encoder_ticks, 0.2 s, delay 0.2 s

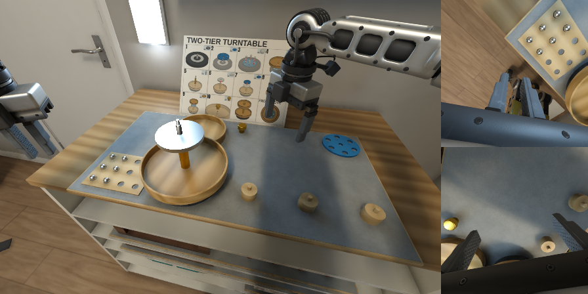R joints 100 34 -95 80 -82 92 -69, 519 -184 146, 0 0 -100, -91 -41 0, 110. L joints 116 67 -107 103 -78 95 -127, 419 340 170, -1 0 -100, 31 -95 0, 20. Torso joints 391. Base. Camera 124 -4 422, 75 -4 -66, -5 -100 0
3190,2440,968,2958,1116,3100,1262,110,3369,2807,835,3215,1157,3132,600,20,391,0,0,2048

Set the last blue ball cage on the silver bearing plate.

3157,2534,963,2883,1083,3087,1030,110,3369,2806,835,3215,1156,3133,600,20,391,0,0,2048
